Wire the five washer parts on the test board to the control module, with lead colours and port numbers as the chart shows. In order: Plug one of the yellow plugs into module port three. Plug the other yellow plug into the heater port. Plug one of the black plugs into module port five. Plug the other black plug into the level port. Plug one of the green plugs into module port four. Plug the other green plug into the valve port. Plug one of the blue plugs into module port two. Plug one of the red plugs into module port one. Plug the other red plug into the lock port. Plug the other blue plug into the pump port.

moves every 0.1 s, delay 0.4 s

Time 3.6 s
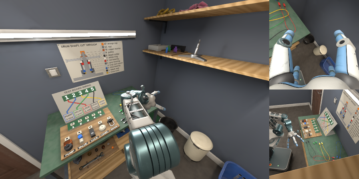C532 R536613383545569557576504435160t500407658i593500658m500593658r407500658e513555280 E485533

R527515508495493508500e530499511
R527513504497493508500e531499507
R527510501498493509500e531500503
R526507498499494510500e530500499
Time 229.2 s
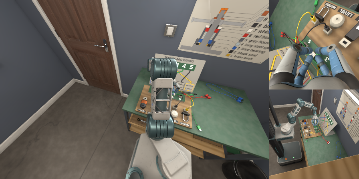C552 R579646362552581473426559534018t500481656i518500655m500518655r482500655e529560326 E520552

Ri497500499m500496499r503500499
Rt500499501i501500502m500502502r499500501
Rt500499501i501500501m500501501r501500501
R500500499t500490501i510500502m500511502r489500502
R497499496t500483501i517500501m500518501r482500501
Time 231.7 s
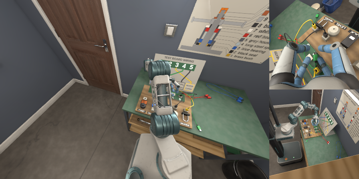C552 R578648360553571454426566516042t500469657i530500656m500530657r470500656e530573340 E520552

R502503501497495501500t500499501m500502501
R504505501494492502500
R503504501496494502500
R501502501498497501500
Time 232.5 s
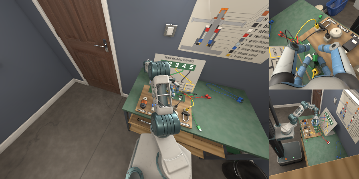C552 R579649360555569454424565506042t500469658i531500658m500530658r470500658e530574341 E520552

R500511501t500503499i498500499m500498499r502500499
R499505501t500505498i493500498m500493498r507500498
R499502501t500506500i495500500m500495500r504500500
R499502501t500504500i496500500m500496500r502500501
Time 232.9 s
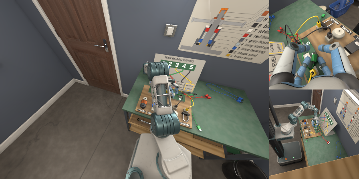C552 R580655360558568455423564497040t500470658i530500658m500530658r470500658e529576342 E520552

R499502501t500503501i497500501m500502501r502500502
R499502501t500504500i496500500r502500501
Rr503500501
R500502500t500502499i498500499m500495499r501500500
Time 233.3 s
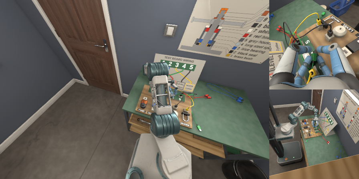C552 R579656361558568455423564497029t500477657i524500657m500525657r477500656e529576342 E520552

Rt500504498i494500497m500489497r506500498
Rt500504498i492500497m500488496r507500497
hold
Rt500502499i496500499
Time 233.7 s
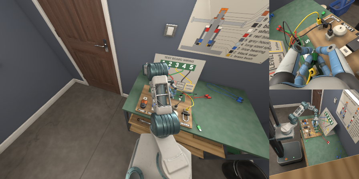C552 R579657362558568455423564497026t500481657i520500657m500526657r481500657e529577343 E520552

hold
R500500499t500501500m500489496r507500497
R500494498
R499487497
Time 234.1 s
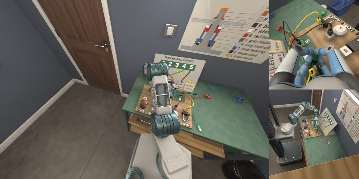C552 R579657362558568455423564497021t500485655i513500654m500524657r481500657e529577343 E520552

R499483497i499500500
R499483497
R500489498
hold
R500500500
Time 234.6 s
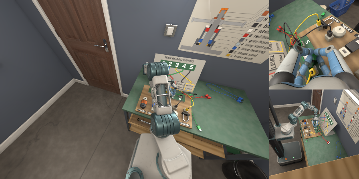C552 R579654361558568455423564497018t500486655i513500654m500523657r480500657e529575342 E520552

hold
hold
hold
hold
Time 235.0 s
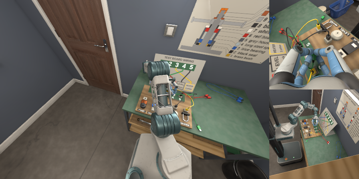C552 R579649360558568455423564497018t500486655i512500654m500522657r479500657e529573340 E520552

hold
hold
hold
hold
hold
hold
Rr509500496
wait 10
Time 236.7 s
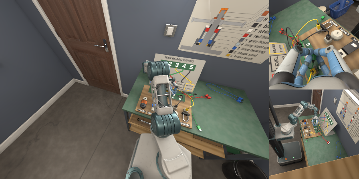C552 R579649360558568455423564497017t500486655i512500654m500522657r479500657e529573340 E520552

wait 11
R503500503498493501500
R507501505496486503500i501500500m500492497
R510502507495481504500r508500497
R511503508493478504500
R510503509493478503500
R509504508493480502500m500493497
R507507505495485501500i501500500
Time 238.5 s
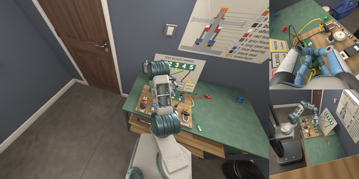C552 R580650361561568459422562488018t500486655i512500654m500522657r479500657e529572339 E520552

R504510502497491500500t500499500
R501508501
R500505500
R499504500t500498500i502500501m500495498r506500497
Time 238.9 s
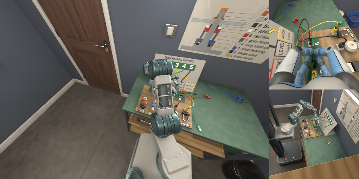C552 R585651365568567472428555458017t500486655i513500654m500522657r479500658e530567336 E520552

R499505500t500495502i505500503m500498500r502500499
R499505501t500493502i508500503m500501501r499500500
R499505501
R500503500r499500500
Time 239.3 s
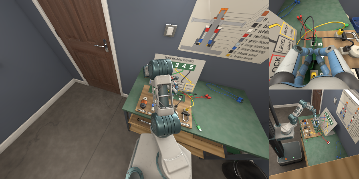C552 R586654366571566475432554451017t500485655i514500654m500521657r479500658e530568336 E520552

hold
hold
R500502500r499500500
Rm500502501
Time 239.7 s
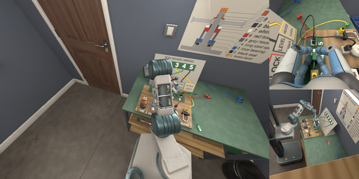C552 R586655366571566475432554451024t500479657i520500657m500521657r478500658e529568336 E520552

hold
hold
R500501500499500498500
R499501501497500496500r498500500
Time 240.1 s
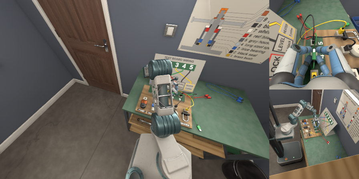C552 R586655366571566476432554451024t500478657i522500657m500521657r478500657e530568337 E520552

R499500501497500495500m500503501
R499500501497500495500m500503501
Rr499500501
Rm500502501
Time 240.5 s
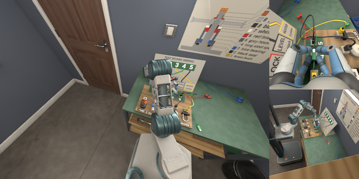C552 R586655366572565475433555450024t500478657i522500657m500521657r478500657e528570338 E520552

Rr500500501
R500500500t500501500i498500500m500498500r501500500
Rt500504498i494500497m500493497r506500497
Ri493500497r507500497
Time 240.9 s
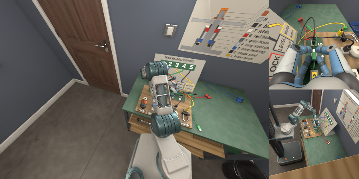C552 R586655367575560473436557448026t500478657i522500657m500522657r477500657e527573340 E520552

Rt500504499m500493497
Ri497500499
Rt500501500
hold
